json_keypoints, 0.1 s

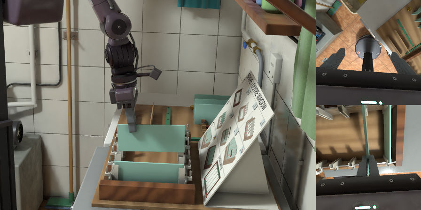R 54 -566 170, 13 -12 -98, -70 -71 0, 4. L 482 36 478, 0 0 -100, 0 -100 0, 110. Base. Camera -783 -1547 669, 65 69 -32, 73 -68 4
{"right": {"points": [38.5, -551.0, 288.4, 62.7, -557.4, 170.4, 45.7, -574.5, 170.3]}, "left": {"points": [482.5, 35.3, 598.2, 482.2, -29.4, 478.1, 482.3, 100.6, 478.4]}, "base": [0.0, 0.0, 0.000]}

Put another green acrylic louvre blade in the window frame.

{"right": {"points": [37.9, -550.1, 287.5, 60.7, -558.1, 169.5, 46.6, -572.4, 169.5]}, "left": {"points": [482.2, 35.9, 598.5, 481.9, -28.8, 478.3, 482.0, 101.2, 478.6]}, "base": [0.1, 0.0, 0.000]}
